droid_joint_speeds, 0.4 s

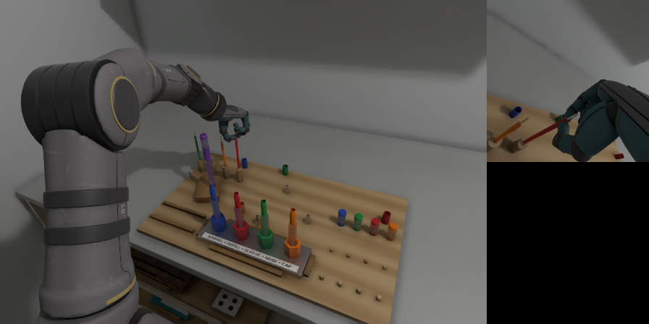R joints -27 28 -5 87 -42 46 78, 582 128 947, 5 -3 -100, 86 -50 6, 0, tips 15 29 90, 16 43 91, 5 38 54. Torso joints 492. Base. Camera 23 -215 1354, 69 42 -59, 46 -89 -9

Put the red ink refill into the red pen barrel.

[-0.01, -0.28, -0.01, 0.13, 0.04, 0.18, -0.04, 1.00, 0.000, 0.000, 0.000, 0.000, 0.000, 0.000, 0.000, 0.000, 0.000, 0.000, 0.000, 0.000, 0.000]
